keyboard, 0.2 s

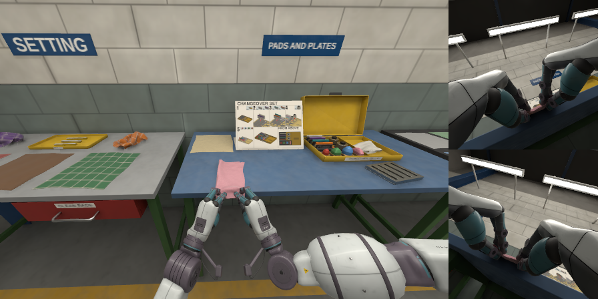R 60 446 434, -38 18 91, -8 -98 16, 0, tips 21 50 154, 32 63 155, 6 64 154. L -12 446 432, 36 17 92, -7 99 -16, 0, tips 22 -46 154, 32 -62 155, 6 -62 154. Base. Camera 1301, 0 48 88, 100 0 0

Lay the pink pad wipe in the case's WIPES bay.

R> r1 L> r1
